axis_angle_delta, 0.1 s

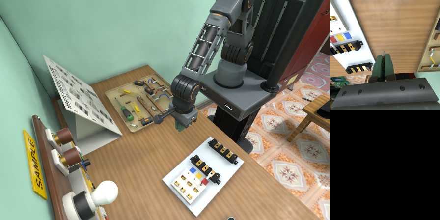R 483 121 934, 0 -1 -100, 8 -100 1, 5. Base. Camera 796 447 1484, -41 -56 -72, -81 58 0

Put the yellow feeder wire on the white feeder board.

position: 1.7 5.3 -0.4; rotation: -0.04 0.07 1.00 0.9; gripper: 0.4
base: 0.0 0.0 0.0
